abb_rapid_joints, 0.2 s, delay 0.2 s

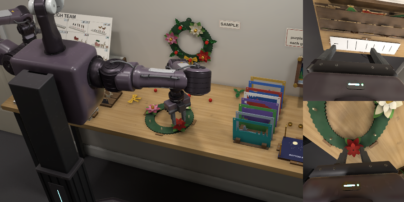R joints 95 84 -120 123 -69 -13 75, 324 -351 52, 0 0 -100, 78 -62 0, 40. L joints -4 115 -3 117 -71 19 120, 372 423 209, 0 0 -100, 0 -100 0, 110. Torso joints 764. Base. Camera -967 -913 1242, 70 38 -60, 39 -91 -11
T_ROB_R: MoveAbsJ [95.4,84.4,-119.7,122.9,-69.1,-12.6,74.6], vmax, fine, tool0;
T_ROB_R: g_MoveTo 39.8;
T_ROB_L: MoveAbsJ [-4.4,115.3,-3.0,116.9,-71.3,19.0,120.4], vmax, fine, tool0;
T_ROB_L: g_MoveTo 110.0;
Set_torso [763.7];
Set_base [0.0,0.0,0.0];

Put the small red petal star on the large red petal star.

T_ROB_R: MoveAbsJ [93.8,83.6,-120.4,121.7,-66.7,-13.4,73.7], vmax, fine, tool0;
T_ROB_R: g_MoveTo 37.9;
T_ROB_L: MoveAbsJ [-4.5,115.3,-2.9,116.8,-71.3,19.0,120.4], vmax, fine, tool0;
Set_base [0.1,0.0,0.0];
